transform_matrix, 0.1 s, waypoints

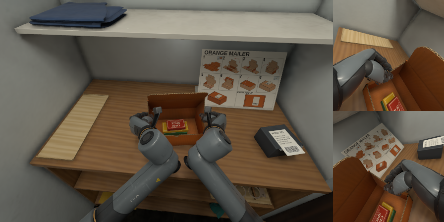R 544 -156 148, 79 37 -48, 33 -93 -17, 0, tips 16 37 123, 24 52 125, 6 52 124, -14 43 56. L 535 73 150, 83 -30 -48, -25 -95 17, 0, tips 17 -38 123, 24 -53 124, 6 -54 125, -14 -43 56. Base. Head 0 46. Camera 128 0 597, 70 0 -72, 0 -100 0
right matrix: 0.508 0.334 0.794 0.544 0.029 -0.928 0.372 -0.156 0.861 -0.166 -0.481 0.148; gripper: 0.000; thumb: 0.016 0.037 0.123; index: 0.024 0.052 0.125; middle: 0.006 0.052 0.124; ring: -0.014 0.043 0.056
left matrix: 0.504 -0.245 0.828 0.535 0.022 -0.955 -0.296 0.073 0.863 0.168 -0.476 0.150; gripper: 0.000; thumb: 0.017 -0.038 0.123; index: 0.024 -0.053 0.124; middle: 0.006 -0.054 0.125; ring: -0.014 -0.043 0.056
base: 0.000 0.000 0.000
head: -0.001 0.799

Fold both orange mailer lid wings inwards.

right matrix: 0.467 0.356 0.809 0.541 0.032 -0.921 0.387 -0.155 0.884 -0.155 -0.441 0.128; thumb: 0.022 0.063 0.112; index: 0.023 0.038 0.119; middle: 0.006 0.039 0.117; ring: -0.013 0.042 0.056
left matrix: 0.464 -0.260 0.847 0.532 0.021 -0.952 -0.304 0.074 0.885 0.159 -0.437 0.130; gripper: 0.001; thumb: 0.022 -0.064 0.112; index: 0.023 -0.043 0.119; middle: 0.006 -0.039 0.117; ring: -0.013 -0.042 0.056
